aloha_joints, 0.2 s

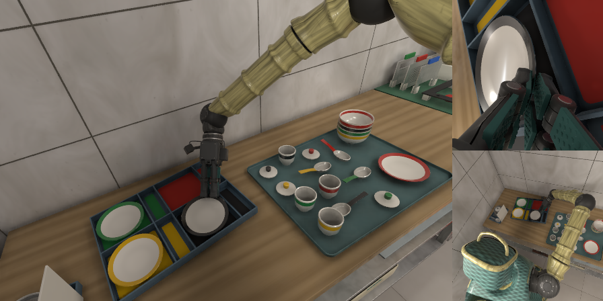R joints 109 20 34 80 -5 -66 146, 755 -52 46, -48 52 -71, 48 -52 -71, 6. Torso joints 673. Base. Camera 299 162 559, 68 -43 -59, -60 -79 -11
[1.910, 0.345, 0.597, 1.398, -0.081, -1.143, 2.542, 0.06, 0.673, 0.000, 0.000, 0.000]

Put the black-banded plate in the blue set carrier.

[1.915, 0.341, 0.591, 1.406, -0.088, -1.128, 2.546, 0.19, 0.673, 0.000, 0.000, 0.000]
